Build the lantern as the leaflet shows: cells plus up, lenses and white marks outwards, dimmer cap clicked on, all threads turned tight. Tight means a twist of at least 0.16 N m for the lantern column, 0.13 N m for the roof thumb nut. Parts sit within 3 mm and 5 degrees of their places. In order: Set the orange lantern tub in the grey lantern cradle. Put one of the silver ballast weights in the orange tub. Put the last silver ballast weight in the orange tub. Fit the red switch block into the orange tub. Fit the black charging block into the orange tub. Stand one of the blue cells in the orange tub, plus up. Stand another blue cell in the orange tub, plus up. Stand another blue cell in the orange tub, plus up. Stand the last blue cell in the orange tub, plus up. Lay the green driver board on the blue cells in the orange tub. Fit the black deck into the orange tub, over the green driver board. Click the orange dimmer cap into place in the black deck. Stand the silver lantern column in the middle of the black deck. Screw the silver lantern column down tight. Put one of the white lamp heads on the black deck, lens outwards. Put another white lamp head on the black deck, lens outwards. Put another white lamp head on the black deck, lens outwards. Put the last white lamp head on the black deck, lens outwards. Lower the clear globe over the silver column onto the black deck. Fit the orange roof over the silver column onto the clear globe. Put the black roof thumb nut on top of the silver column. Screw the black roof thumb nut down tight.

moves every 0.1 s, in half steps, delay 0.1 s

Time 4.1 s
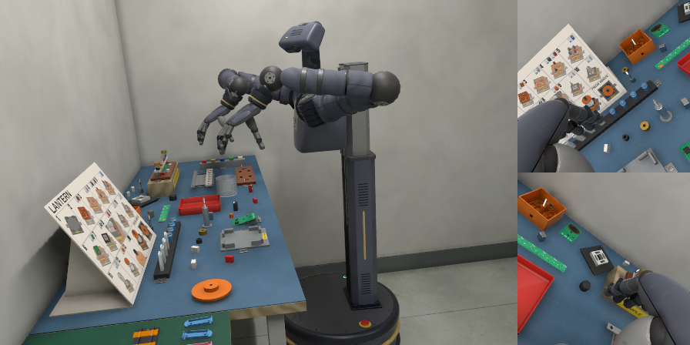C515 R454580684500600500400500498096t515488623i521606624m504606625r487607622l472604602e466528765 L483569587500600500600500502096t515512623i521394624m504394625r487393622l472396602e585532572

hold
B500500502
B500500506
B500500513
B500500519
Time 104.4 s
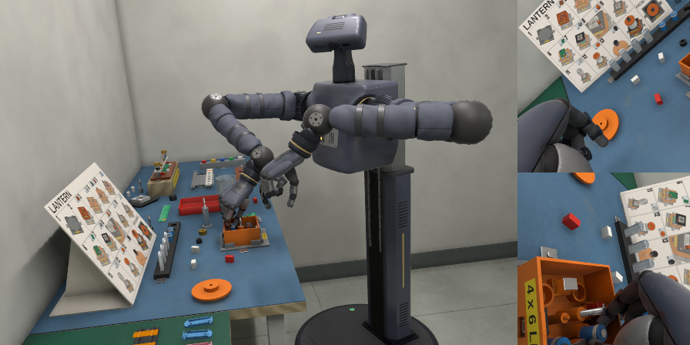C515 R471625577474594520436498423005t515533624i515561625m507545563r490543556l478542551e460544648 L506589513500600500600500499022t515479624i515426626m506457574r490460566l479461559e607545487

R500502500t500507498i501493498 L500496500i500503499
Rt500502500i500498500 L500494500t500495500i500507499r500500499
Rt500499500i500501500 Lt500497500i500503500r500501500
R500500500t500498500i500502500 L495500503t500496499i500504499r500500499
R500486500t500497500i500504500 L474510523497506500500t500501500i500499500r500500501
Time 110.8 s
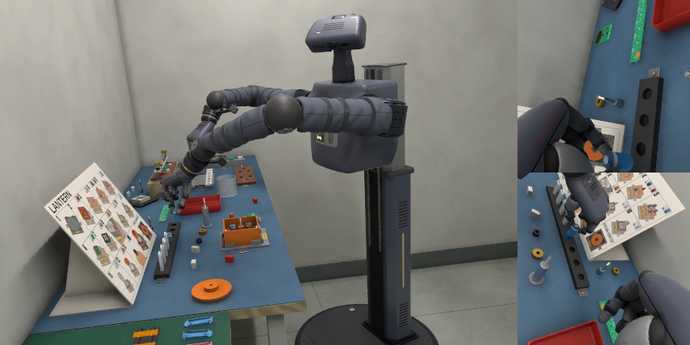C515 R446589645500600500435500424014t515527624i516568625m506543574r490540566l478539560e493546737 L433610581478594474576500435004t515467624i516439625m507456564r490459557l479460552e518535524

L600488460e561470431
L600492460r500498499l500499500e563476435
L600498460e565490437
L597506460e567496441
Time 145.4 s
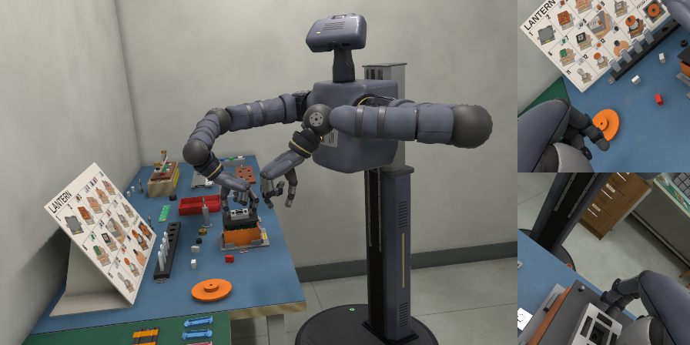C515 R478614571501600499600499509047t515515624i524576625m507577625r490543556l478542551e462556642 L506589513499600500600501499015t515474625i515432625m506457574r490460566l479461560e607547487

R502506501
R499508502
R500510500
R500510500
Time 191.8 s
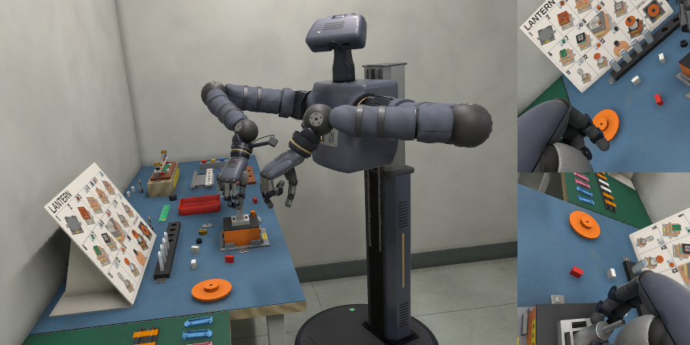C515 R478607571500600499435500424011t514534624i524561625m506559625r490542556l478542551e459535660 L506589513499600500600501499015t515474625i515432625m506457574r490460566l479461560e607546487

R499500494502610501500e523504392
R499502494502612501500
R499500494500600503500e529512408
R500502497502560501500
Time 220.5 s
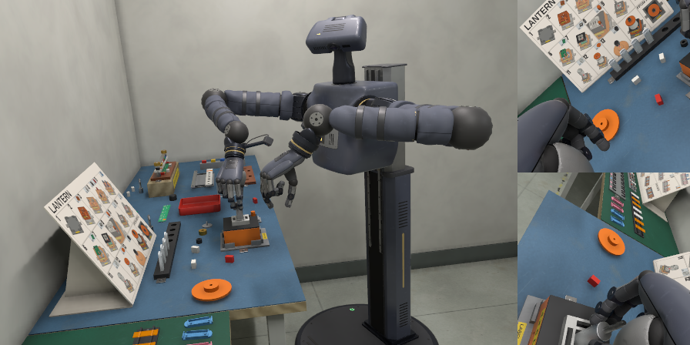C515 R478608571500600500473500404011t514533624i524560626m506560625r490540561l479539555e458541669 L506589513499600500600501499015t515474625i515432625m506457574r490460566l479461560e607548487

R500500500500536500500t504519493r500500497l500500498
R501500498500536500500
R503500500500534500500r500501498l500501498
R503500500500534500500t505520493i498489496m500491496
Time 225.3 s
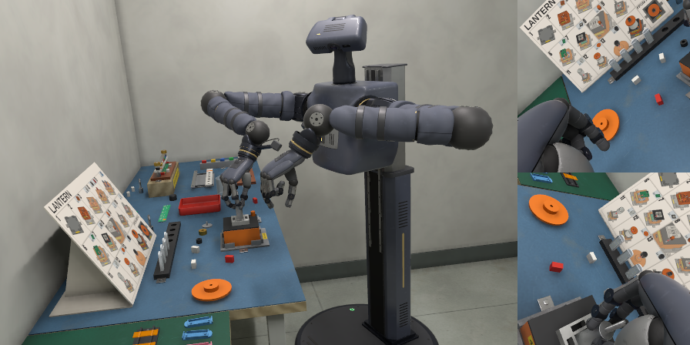C515 R478608571500600499422500437006t511536623i526553624m503560625r490543556l478541551e459542656 L506589513499600500600501499015t515474625i515432625m506457574r490460566l479461560e607548487

Rt513537480
hold
Rt511528488i495487494m502481490 L494502501500498500500t500501500i500499500
R498498499t504510497i498496498m501493497 L472508506501482498500
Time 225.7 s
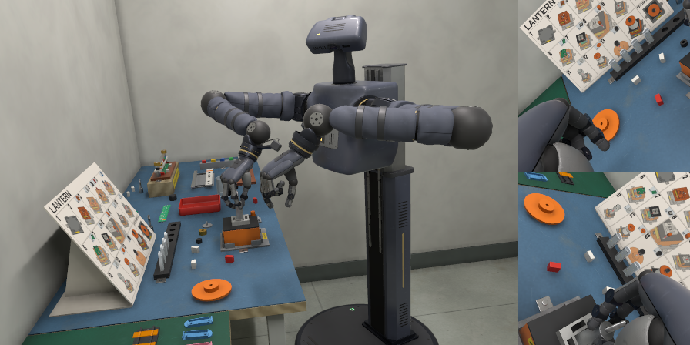C515 R478608571500600500422500438006t511536623i526553624m504561625r490543556l478541551e459542656 L506589513499600500600501500015t515474625i515432625m506457574r490460566l479461560e606547487

R498496499t500499500i500501500m499500500 L444516511504464498500
R498482499t500498500i500502500m498501500 L422520514506452499500
R499466502t501497500i500503500m499502500 L411520518506444502500
R502442501t500497499i500504499m500503499 L408520521505440504500e375462504
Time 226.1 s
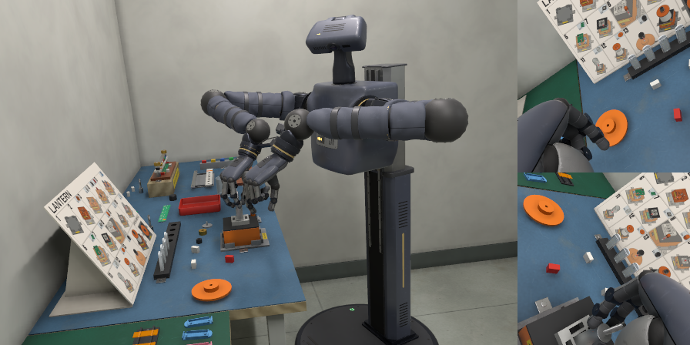C515 R478604571500600500422500438012t511532623i526556624m503563626r490543556l478541551e459540657 L491593516499600504595499532016t515475625i516431625m506457574r490460566l479461560e587540485

R501426506t502492500i500513500m501508500r500498503l500499502 L407520519505440504500e367466518
R493432533500492500500t503493501i500512501m502506500r500499503l501498505 L407520519505440504500e366476528
R485450565500484500500t503495501i498508501m503503500r500498506l500499504 L405520521505440507500e367488539
R478474593500478500500t502498501i498503501r500499503 L404520522504440508500e373496548
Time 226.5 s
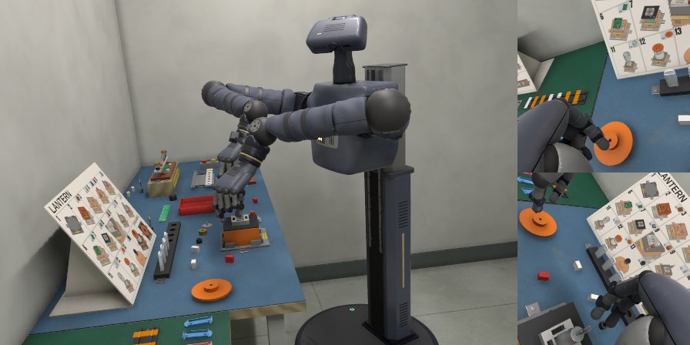C515 R477590578500600500425499434029t513525624i526568625m505570625r490542560l478540555e460533667 L470597520494600507571499570016t515475625i516431625m506457574r490460566l479461560e558535491

R477494608501476498500l500500502 L407522522502438507500e375508558
R477506610501476498500r500500502 L408524521502438507500e380514568
R478508609500476500500t501500500i499500500 L408528521502440507500e388520577
R478510609500474500500r500500502l500500502 L411530520501442508500e394530586
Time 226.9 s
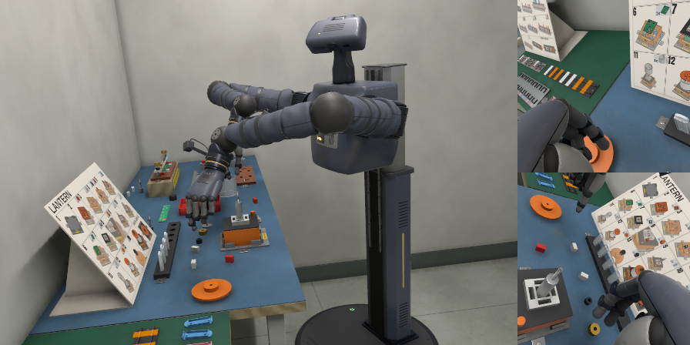C515 R472590601500600500438499421030t514524624i524569625m506569625r490541563l478540557e464537699 L449603525487599505533500594016t515475625i516431625m506457574r490460566l479461560e533538506

R477512608501474498500r500500502 L417532520499444507500e404538592
R477514608501476498500r500500502 L428534516499448507500e421542590
R477514608500476500500l501500501 L443532513499458507500
R478514609502474501500r500499501 L468518507499476504500
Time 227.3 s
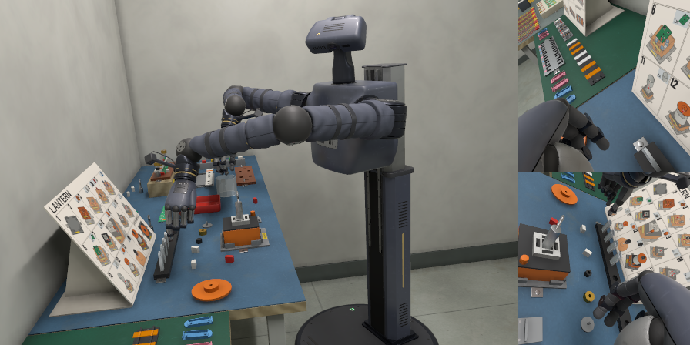C515 R467593625500600499454499411030t515524624i523569625m506569625r490541565l478540559e481546727 L433610529481598499496500600016t515475625i516431625m506457574r490460566l479461560e515546525

R477514608502474501500r500499501
R477516608500474500500l500499501
R477516608501474498500
R477518608503474500500
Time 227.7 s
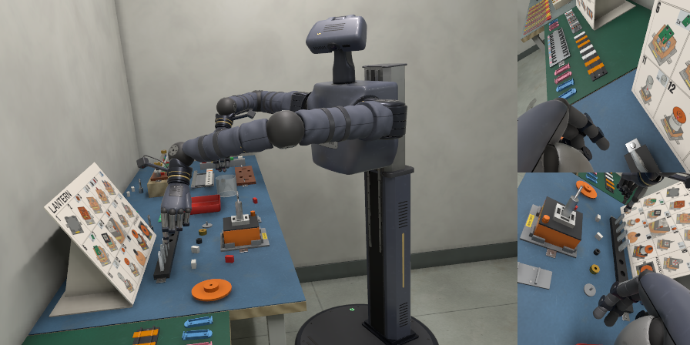C515 R462597648500600499472499404030t515524624i523569625m506569625r490540566l478539560e502553743 L432611529480598498492501600016t515475625i516431625m506457574r490460566l479461560e514547528

R477520608502474501500
R475520606502474501500e558518521
R477522608502474501500e541516513
R476524605502474501500e534514509
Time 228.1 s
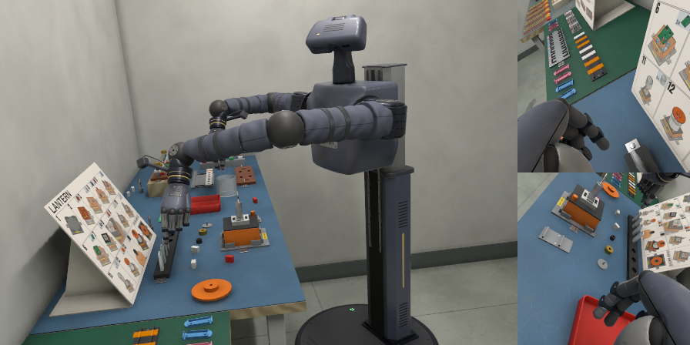C515 R457601672500600499490499400030t515524624i523569625m506569625r490540566l478539560e516557749 L432611529480598498492501600016t515475625i516431625m506457574r490460566l479461560e514548527

R478526603501476498500
R479524592501478498500
R483522574503482500500
R490512541502488501500
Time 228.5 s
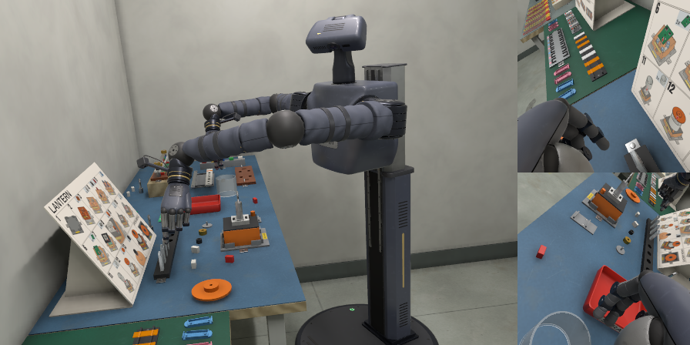C515 R454606690500600499505499400030t515524624i523569625m506569625r490540566l478539560e519558749 L432611529480598498492501600016t515475625i516431625m506457574r490460566l479461560e514547527

R497504513
hold
hold
L500500500
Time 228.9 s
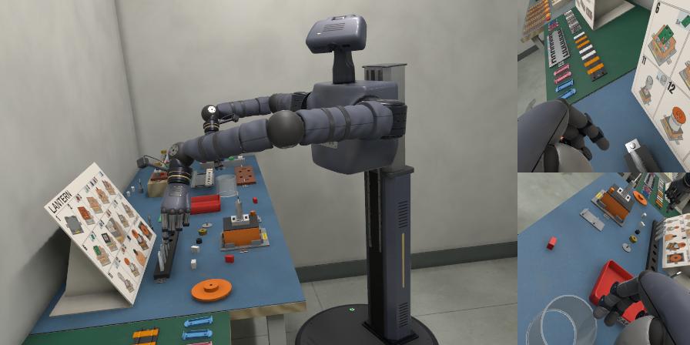C515 R453607693500600500508500400030t515524624i523569625m506569625r490540566l478539560e519558749 L432611529480598498492501600016t515475625i516431625m506457574r490460566l479461560e514547527

hold
hold
R500498497
hold
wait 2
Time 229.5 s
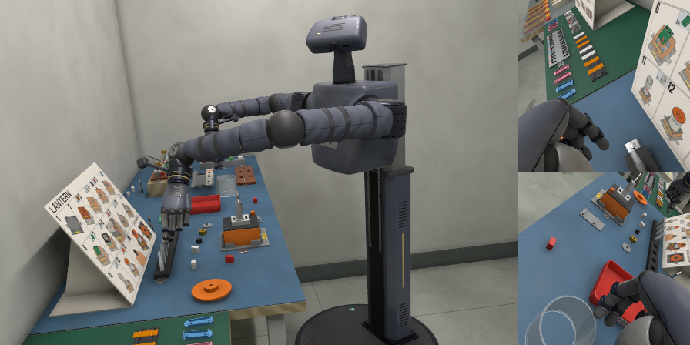C515 R453607693500600500508500400030t515524624i523569625m506569625r490540566l478539560e519558749 L432611529480598498492501600016t515475625i516431625m506457574r490460566l479461560e514547528

L484518495502500501500
L468534489500498503500
L471542492
L483540496
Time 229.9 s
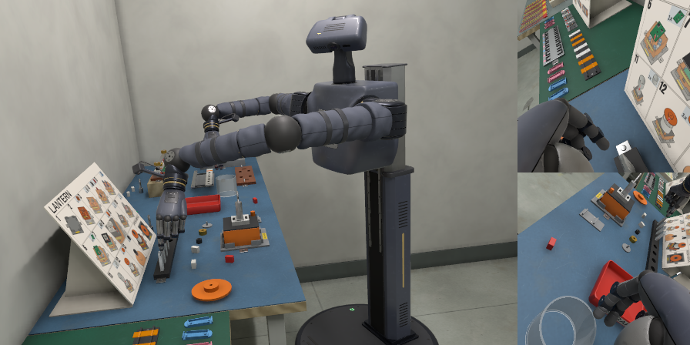C515 R453607693500600500508500400030t515524624i523569625m506569625r490540566l478539560e519558749 L427617528480598498491500600016t515475625i516431625m506457574r490460566l479461560e511553532

L493534496
L498524499
L501512498
hold
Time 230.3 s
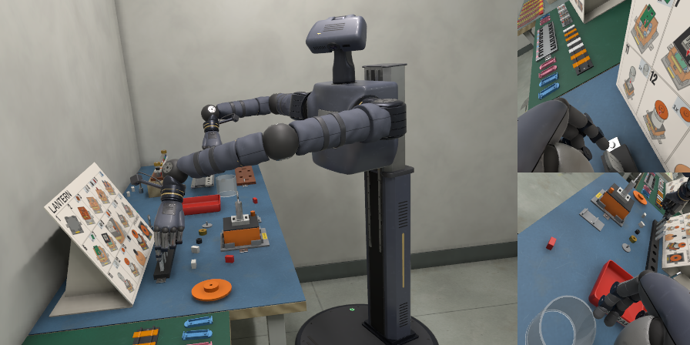C515 R453607693500600500508500400030t515524624i523569625m506569625r490540566l478539560e519558749 L426622527479598498491500600016t515475625i516431625m506457574r490460566l479461560e510556534

hold
hold
L498500499t500494500i500508500
L498502499i500511500
Lt500494500i500505500
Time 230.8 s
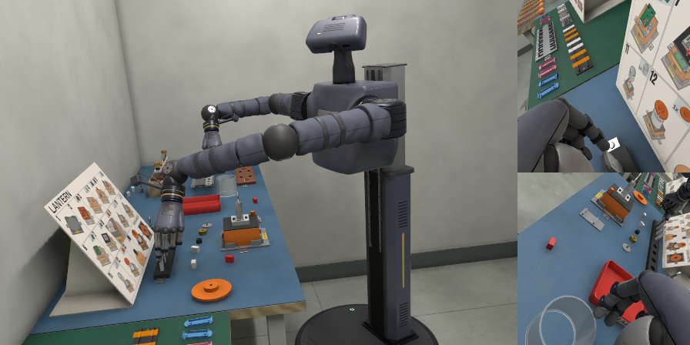C515 R453607693500600500508500400030t515524624i523569625m506569625r490540566l478539560e519558749 L426622527479598498491500600009t515471625i515437626m506457574r490460566l479461560e510557534

Lt500499499i500502499
Lt501493498i501506498m500500499r500500499l500500499
Lt501488496i502512496m500500497r500500497l500500497
L500494500t501485496i502515496
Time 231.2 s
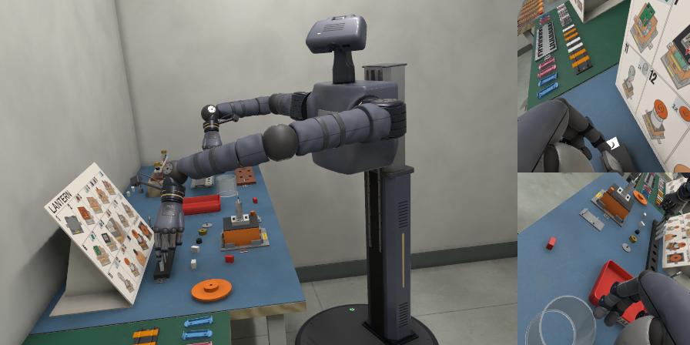C515 R453607693500600500508500400030t515524624i523569625m506569625r490540566l478539560e519558749 L426622527479598498491500600008t515470624i516438625m507456573r490460565l479461559e510557534

L500484500m500500497r500500497l501500497
L500474500m500500497r500500497l501499498
L500464500502502501500i502514495m500500497l501499498
L501452498502504501500m500500497r500500497l500500498e506466487
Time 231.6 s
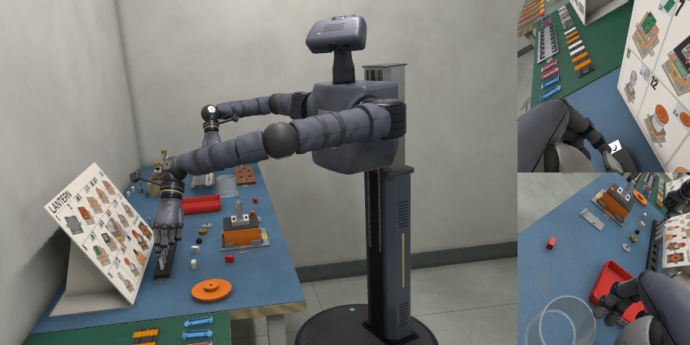C515 R453607693500600500508500400030t515524624i523569625m506569625r490540566l478539560e519558749 L426619527479598498492500600007t515470624i515439626m507456569r490460561l479460556e510555534

L503446500500510500500e510458482
L508456506497526503500m500500497r500499497l500500498
L515470513498544506500
L522478518499556507500m500500497r500499498l500499498
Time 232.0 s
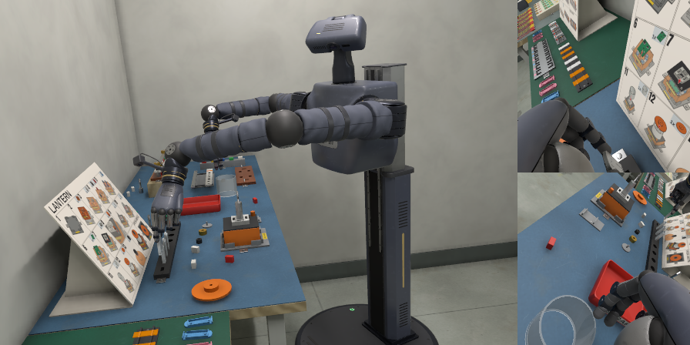C515 R453607693500600500508500400030t515524624i523569625m506569625r490540566l478539560e519558749 L427608529477597501511501599007t515470624i515439625m507456566r490459558l479460553e516546524

L524478522499560507500
L524480525499560507500e557476436
L524482525501562508500m500499498r499499499l500499499e554480443
L524484525501562508500
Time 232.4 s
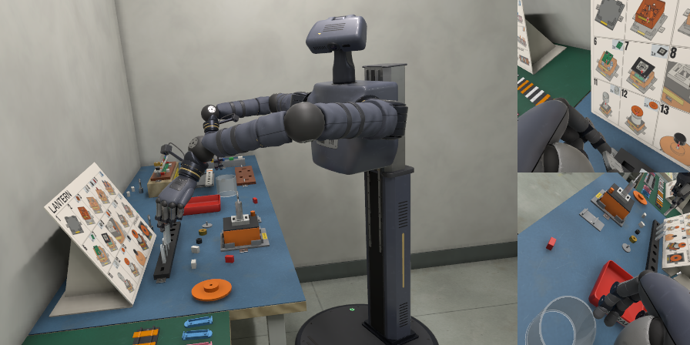C515 R453607693500600500508500400030t515524624i523569625m506569625r490540566l478539560e519558749 L432604534474596512554504584008t515470624i515439625m507456563r490459557l478459552e527541510

L524486525504562508500
L524488525504562508500
L525488523504562508500e553500461
L525488526505562507500e547498468
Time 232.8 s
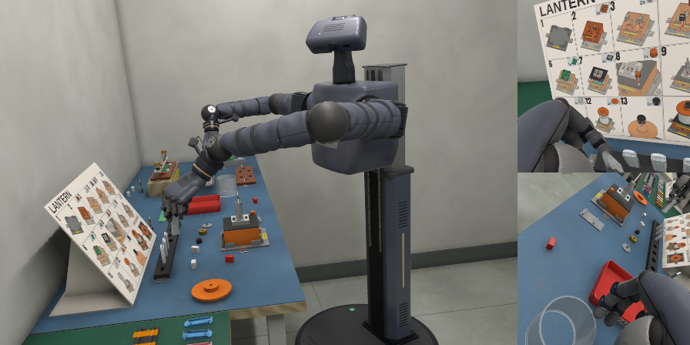C515 R453607693500600500508500400030t515524624i523569625m506569625r490540566l478539560e519558749 L438601540477594525586507551008t515470624i515439625m507455562r490458556l478458551e539541500

L524490527506562505500e537500476
L521490525509560505500
L519490521509556505500
L518490522507556504500
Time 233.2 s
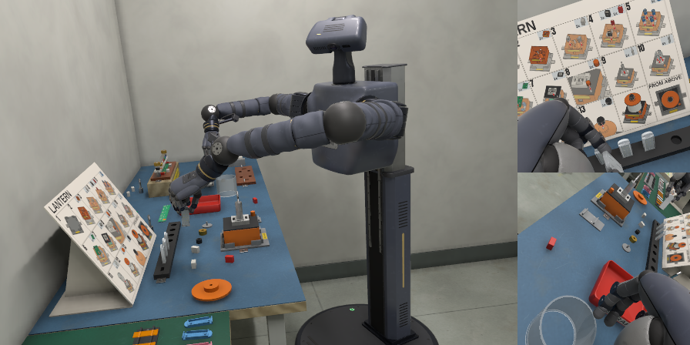C515 R453607693500600500508500400030t515524624i523569625m506569625r490540566l478539560e519558749 L443598546488592538599509509008t515470624i515439625m507455562r490458556l478458551e545542496

L519492524507556504500e502568491
L521492525509558502500
L523494526509560502500
L522492531509564502500
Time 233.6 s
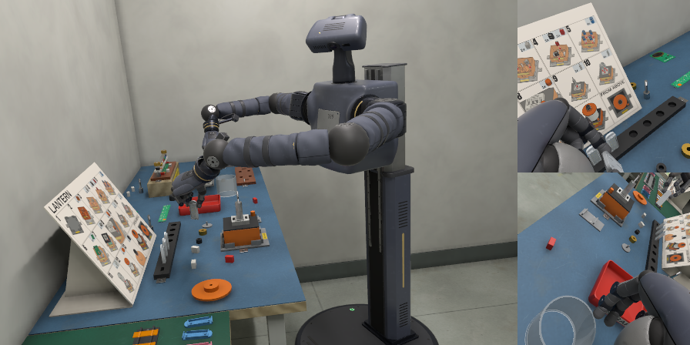C515 R453607693500600500508500400030t515524624i523569625m506569625r490540566l478539560e519557749 L449596552504589545594512468008t515470624i515439625m507455562r490458556l478458551e544555496

L522492531509564502500
L522494531508564499500
L522496531508562496500
L520496532508562496500
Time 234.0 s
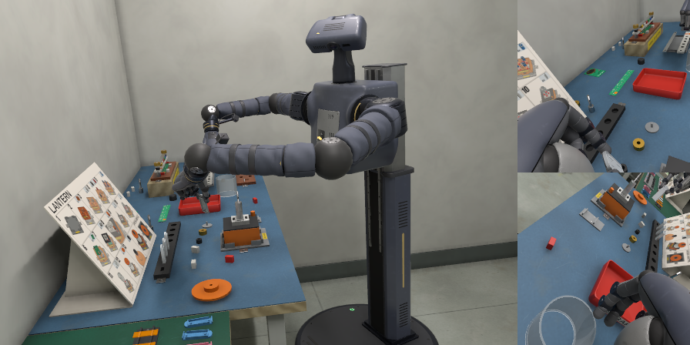C515 R453607693500600500508500400030t515524624i523569625m506569625r490540566l478539560e519558749 L454595558526586544569515430008t515470624i515439625m507455562r490458556l478458551e534562503

L522496533508562496500e433496559
L522500533507562495500
L522500533504562495500
L520508529504556495500
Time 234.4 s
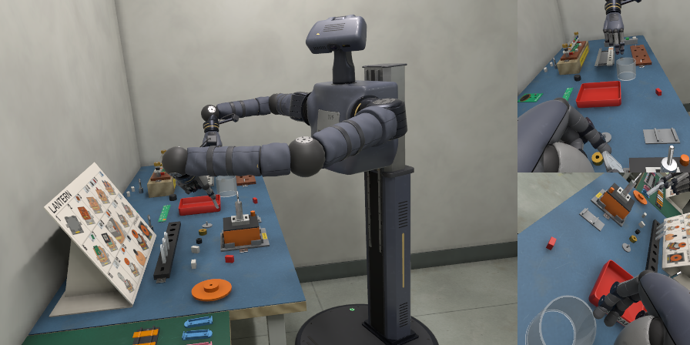C515 R453607693500600500508500400030t515524624i523569625m506569625r490540566l478539560e519558749 L460595565546583532531518407008t515470624i515439625m507455562r490458556l478458551e520562518

L518518522504546495500
L523532513501530496500
L528540507500514497500
L528538500
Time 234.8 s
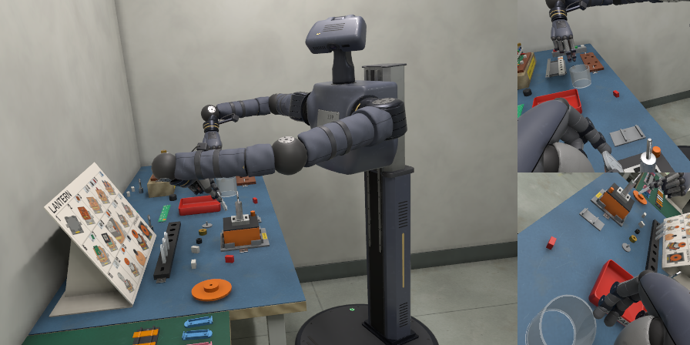C515 R453607693500600500508500400030t515524624i523569625m506569625r490540566l478539560e519558749 L465600568554581521509520402008t515470624i515439625m507455562r490458556l478458551e515565526

L523530501
L513518500
hold
hold
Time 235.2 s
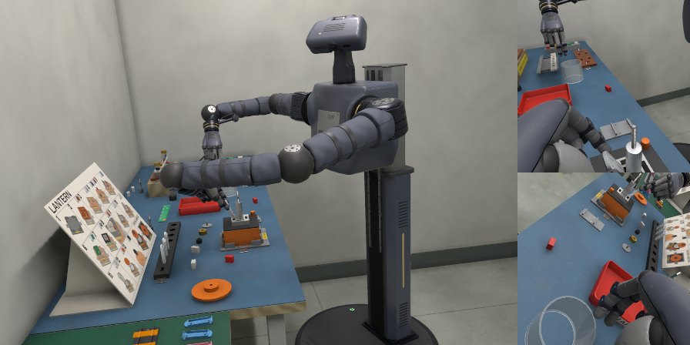C515 R453607693500600500508500400030t515524624i523569625m506569625r490540566l478539560e519558749 L468605568554581521508520402008t515470624i515439625m507455562r490458556l478458551e518569523

L500500500
hold
L502502501
L499506504499500502500
L498508506499498504500
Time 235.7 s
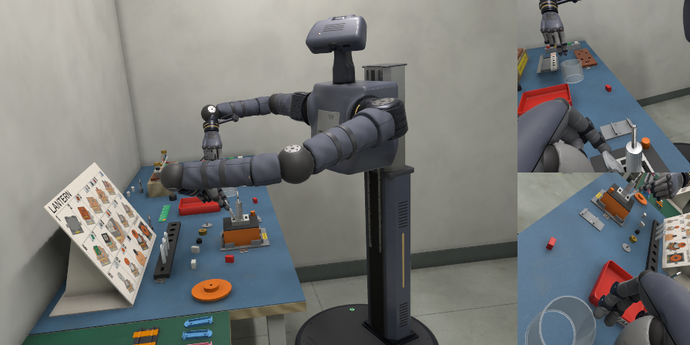C515 R453607693500600500508500400030t515524624i523569625m506569625r490540566l478539560e519558749 L468606569554582521509519402008t515470624i515439625m507455562r490458556l478458551e518569523

L499504502501498506500
L500500497499498507500e509492486
L505500497497498513500
L508498496493496518500
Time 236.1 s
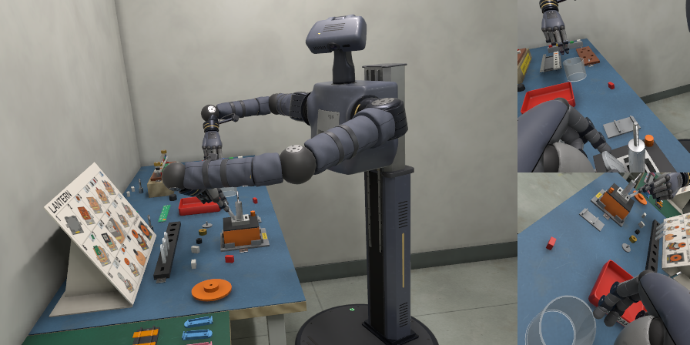C515 R453607693500600500508500400030t515524624i523569625m506569625r490540566l478539560e519558749 L468606569548585521509519402008t515470624i515439625m507455562r490458556l478458551e520568519

L510498500490496518500
L510498503488498518500
L511500506486498517500
L511502506486498517500
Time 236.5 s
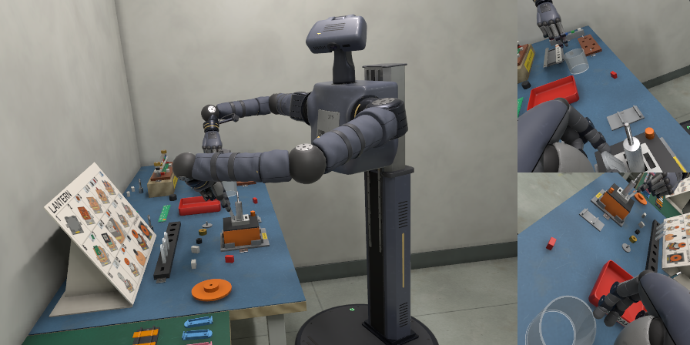C515 R453607693500600500508500400030t515524624i523569625m506569625r490540566l478539560e519558749 L470606569536592514509511401008t515470624i515439625m507455562r490458556l478458551e525566513

L511504509487498515500
L509504508489498514500
L509504508491498514500e514486483
L509506508493500512500
